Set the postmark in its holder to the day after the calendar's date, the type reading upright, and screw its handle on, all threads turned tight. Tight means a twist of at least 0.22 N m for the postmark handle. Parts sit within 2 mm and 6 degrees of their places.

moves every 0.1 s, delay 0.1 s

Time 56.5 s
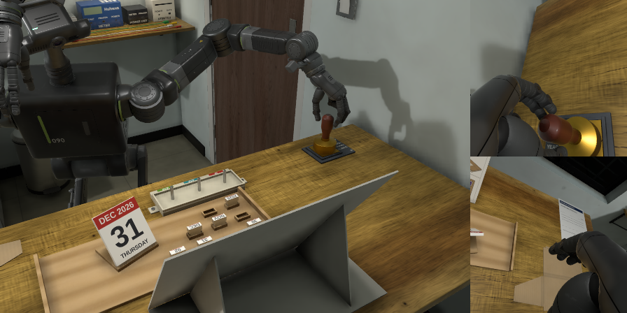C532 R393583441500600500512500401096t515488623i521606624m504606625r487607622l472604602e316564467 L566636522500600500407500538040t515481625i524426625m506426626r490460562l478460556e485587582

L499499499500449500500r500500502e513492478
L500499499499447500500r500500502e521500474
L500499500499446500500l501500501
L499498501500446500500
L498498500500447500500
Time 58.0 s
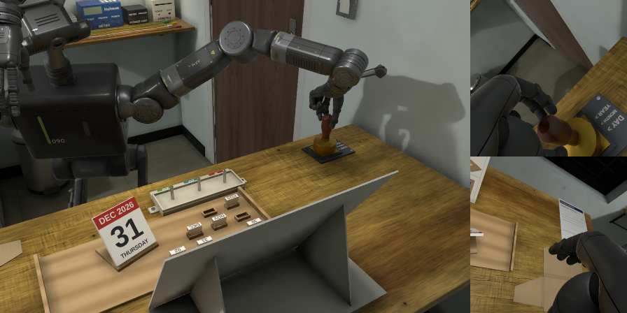C532 R393583441500600500512500401096t515488623i521606624m504606625r487607622l472604602e316564467 L566636521500600500527500404040t515481625i524426625m506426626r490460566l478461559e502582531

hold
Lt500498500i500501500m500502500
L499499501500502500500t500492500i500507500m500507500
L499499501500506500500t500488500i500512500m500511500
L499498501499511500500t500494499i500503500m500503499
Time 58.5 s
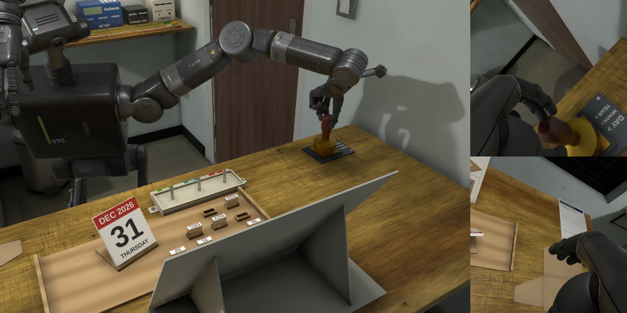C532 R394584441500600500512500401096t515488623i521606624m504606625r487607622l472604602e316564467 L566636521500600500525500403031t515477625i524430626m506430626r490460566l478461559e502581531

L499498501500522500500t501488496i499504498m500505497r500500497l501499498
L499499501500534500500t501480494i498507497m500508496e485480522
L498498501500546499500t501480494i499509498r500500497l501500497
L498498501500553499500t500480494i499509498m500510497r500500497l500500498
L499498501500556500500l500500498
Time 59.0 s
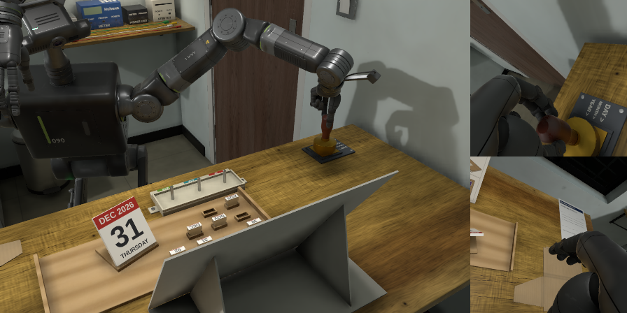C532 R393583441500600500512500401096t515488623i521606624m504606625r487607622l472604602e316564467 L566636521500600500473500404026t516474624i524432625m506432625r490460563l479460556e494572545

L499498501500555500500r500500497l500500498e479495549
L499498501500556500500l501499498
L499498501500556499500r500499497l501499498
L499498502500556500500
L499498502500556500500r500499498l500500498
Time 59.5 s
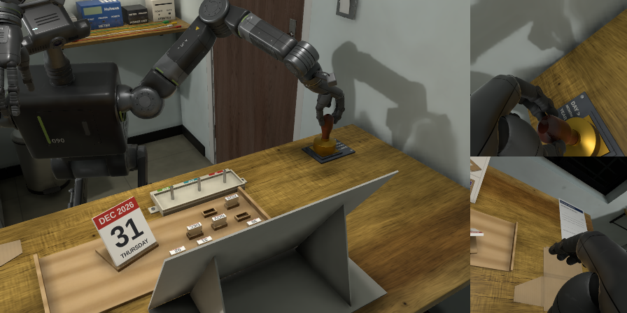C532 R393584441500600500512500401096t515488623i521606624m504606625r487607622l472604602e316564467 L566637521500600500406500467026t516474624i523433625m506433625r490459559l479459553e485575570

L499498502500555500500
L499498501500553499500
L499498501500551500500t499480494r500499499l500499499
L500498501500551500500
L500498501500553500500
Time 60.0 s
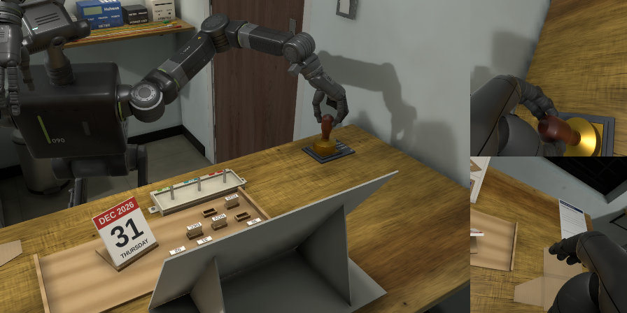C532 R393583441500600500512500401096t515488623i521606624m504606625r487607622l472604602e316564467 L566637521500600500416500555026t516473624i524432625m507432625r490458557l478459551e488598586

L499498501500555500500r499499499
L499498501500556501500
L499498501500557501500
L499498500500544501500
L498499500500523501500
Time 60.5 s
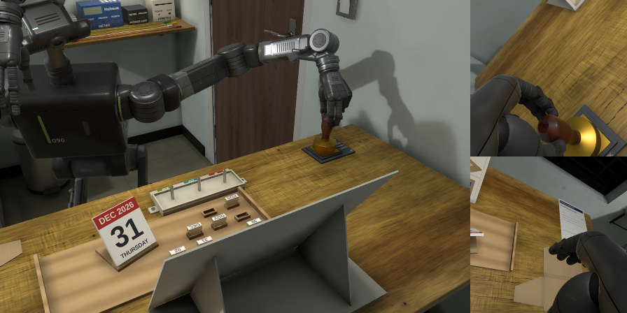C532 R394583441500600500512500401096t515488623i521606624m504606625r487607622l472604602e316564467 L567637521501600500493500600026t516473624i524432625m507432625r490457556l478458551e502612575

hold
hold
Lt498484496i499508498m499508497
Lt498491498i500504499m500505498
L499498501500498500500t500497500i500501500m500502500
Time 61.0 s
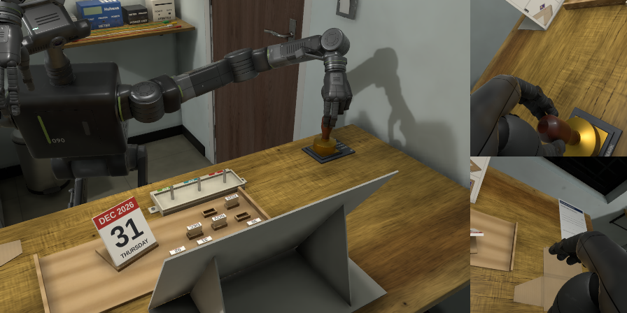C532 R393583441500600500512500401096t515488623i521606624m504606625r487607622l472604602e316564467 L566637521500600500505500600026t515474624i524432625m506432625r490457556l478458551e504613573

L499498501500495500500t501500500i500499500m501500500
L499498501500489500500t501501500i500499500m500499500
L499498501500480500500t500501500i500498500m500498500
L499498501500466500500t500502500i500498500m500498500e479489527
L498497501500454500500t500504500i499495500m500496500r500501502l500501501
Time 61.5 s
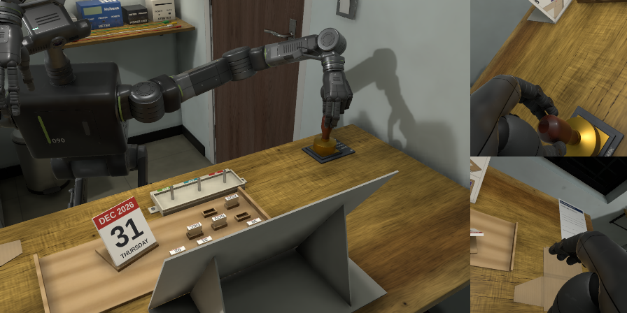C532 R394584441500600500512500401096t515488623i521606624m504606625r487607622l472604602e316564467 L567636521500600500485500599031t516476624i524430625m507430626r490457556l478458551e499611579

L498498500500448499500t500504500l500501504
L498498499499447499500t500503500r500502506l500501503
L498498499499448499500r500501504l501501505
L499499499499449500500i501500500l500500503
L499499499499448500500r500500502l500500503
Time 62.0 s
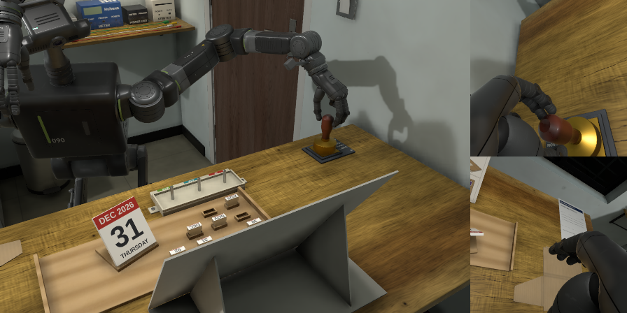C532 R393583441500600500512500401096t515488623i521606624m504606625r487607622l472604602e316564467 L566636522500600501415500552039t515480624i523425625m507426626r490459562l478460556e486591585

L499499499499447500500r500500502e501469474
L499498499499446500500r500500502e511484472
L500498499499446500500r500500502l501500501
L500499500500446500500r500500502
L499499500500446500500
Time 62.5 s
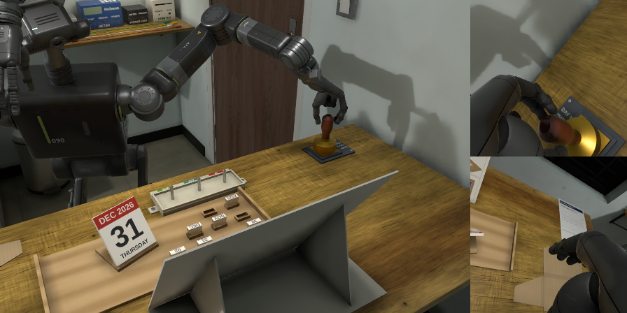C532 R394583441500600500512500401096t515488623i521606624m504606625r487607622l472604602e316564467 L566636521500600500406500465039t515480624i524425625m507426626r490459564l478460558e489579569

L499499500500446500500l500501501
L499499500500446500500
L499499501500448500500e519503450
L499499501500448500500r500500501
L499499501500448500500e515510447
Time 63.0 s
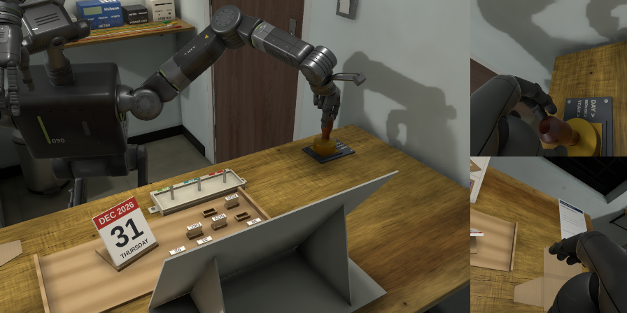C532 R394584441500600500512500401096t515488623i521606624m504606625r487607622l472604602e316564467 L566636521500600500471500404039t515480624i524425625m507426626r490459565l478461559e498578545

L498500501499450501500e513512444
L499498500500466500500
hold
hold
hold
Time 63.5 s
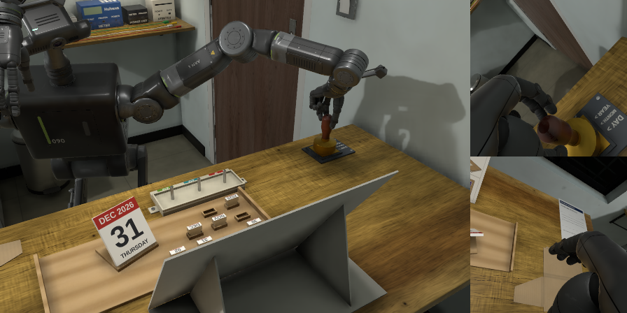C532 R394584441500600500512500401096t515488623i521606624m504606625r487607622l472604602e316564467 L567636521500600500528500404039t515480624i524425625m507426626r490459566l478461560e502582530

hold
Lt500498500i500503500m500503500
L499499500500502500500t500492500i500508500m500509500
L499499501500506500500t500491500i500509500
L498498501499511500500t500494499i499503500m500503499r500500499
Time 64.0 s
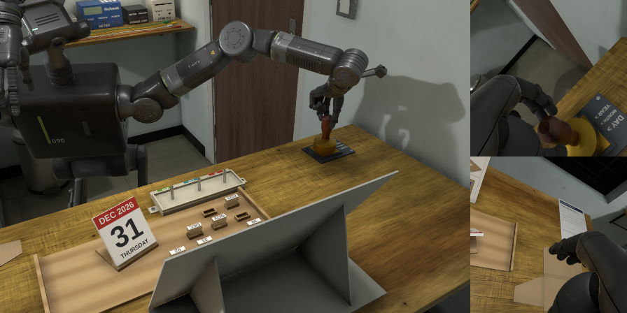C532 R394584441500600500512500401096t515488623i521606624m504606625r487607622l472604602e316564467 L566636521500600500526500403030t515476625i524431626m507431626r490459566l478461560e502581530

L498498501499522499500t500488496i499504498m499505497r500500497l501500498e489484513
L499499501500534499500t501480494i498508497m499508496
L499498502500546500500i499509497m500509496r500500497l501499497
L499498502500553500500t500480494i499510498m500509497r500500497
L499498502500555500500t500483495i499508498m500508497l501499498e478485546
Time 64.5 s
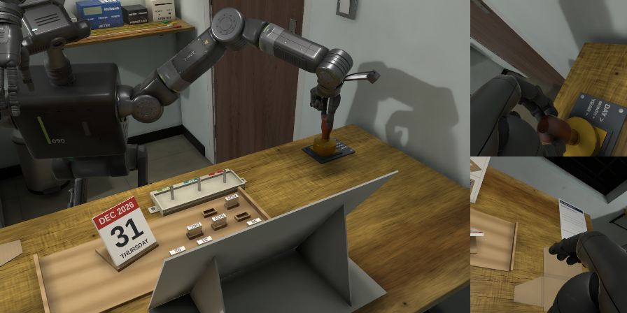C532 R393584441500600500512500401096t515488623i521606624m504606625r487607622l472604602e316564467 L566637521500600500473499404026t516474624i523432625m506433625r490460563l479460557e494572544

L499498501500556499500t500480494i499509498m500509497r500500497l500500498
L499498501500556499500l500500498
L499498501500557499500r500499497l500500498
L499498501500556500500r500499497l500499498
L499498501500556500500
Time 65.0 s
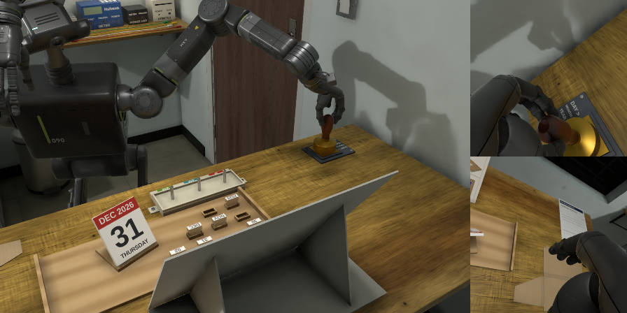C532 R393583441500600500512500401096t515488623i521606624m504606625r487607622l472604602e316564467 L566637521500600500405500467026t516473624i524432625m506433625r490459559l479460553e485575570

L499498501500554499500
L499498501500553499500r500499499l500499498
L499498501500551499500
L499498501500551499500
L499498501501552499500t499481494r500499499
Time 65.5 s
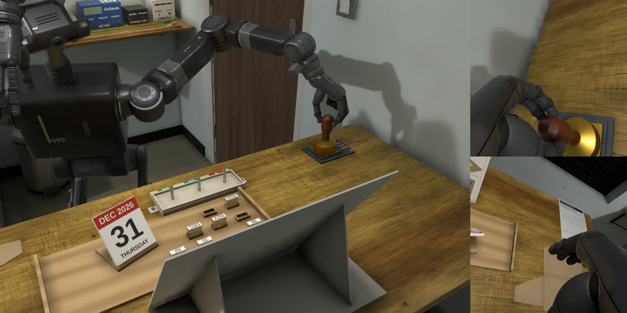C532 R394583441500600500512500401096t515488623i521606624m504606625r487607622l472604602e316564467 L566637521500600499416500554026t516473624i524432625m506432625r490458557l478458551e488598587

L500498501501555500500t499484496i499508498m500508498
L500498501501557500500t499482495i499509498m500509497
L499498500500557500500t499481494
L498499500500544499500
L498499500500523500500i498510497
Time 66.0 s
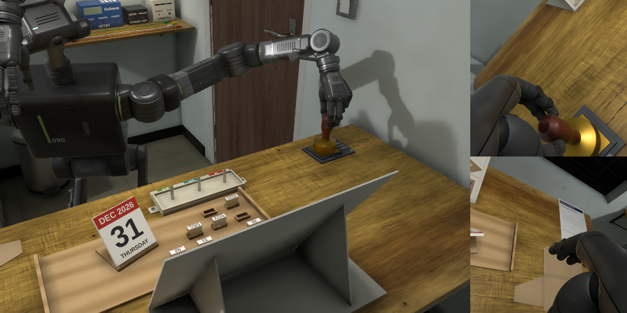C532 R394583441500600500512500401096t515488623i521606624m504606625r487607622l472604602e316564467 L566637521500600499493501600026t516473624i524432625m506432625r490457556l478458551e502612575

hold
Lt499484495i499508498m500508497
Lt500487497i499506499m500506498
L499498501t500491498i499504499m500505499
L499498501500498500500t500497500i500501500m500502500
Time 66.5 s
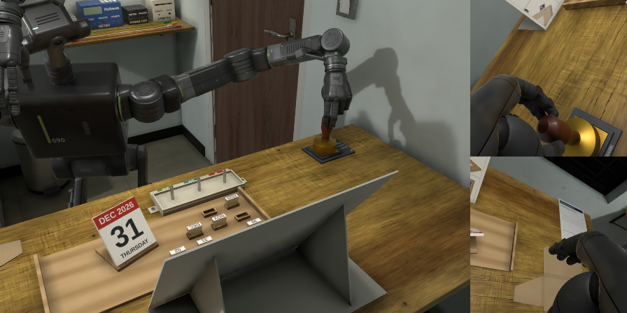C532 R393583441500600500512500401096t515488623i521606624m504606625r487607622l472604602e316564467 L566637521500600500505500600026t515474624i524432625m506432625r490457556l478458551e504612573

L499498501500496500500t501500500i500499500m500499500
L499498501500489499500t500501500i500499500
L499498501500480499500t500501500i500498500m500498500
L499498501500465500500t500502500i500498500m500498500e478488527
L499498501500454500500t500505500i500495500m500496500r500501502l500501501
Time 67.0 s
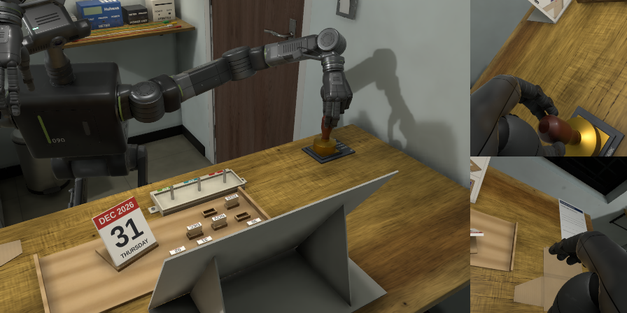C532 R394583441500600500512500401096t515488623i521606624m504606625r487607622l472604602e316564467 L566636521500600500485500599031t514476624i524430625m506430626r490457556l478458551e499610580

L498498500500448500500r500502504l500502504
L498498500499447500500r500501503l501502506
L498499500499448499500i499500500r500501506l500500504
L499499499499449499500i500501500l500500502
L499498498499449500500r500501505l500500502
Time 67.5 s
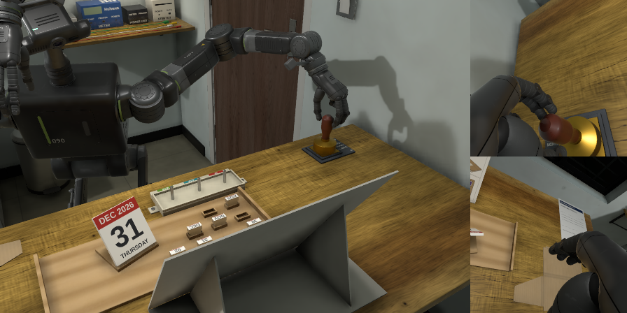C532 R393583441500600500512500401096t515488623i521606624m504606625r487607622l472604602e316564467 L566637522500600500415500552039t514480624i524425625m506426626r490459562l478460556e485591584

L499498498499449500500t501500500r500500502e501469474
L499499499500448500500r500500502e516494478
L500499500499447500500l501500501e522501474
L500499501499446500500
L499499500500446500500l500500501
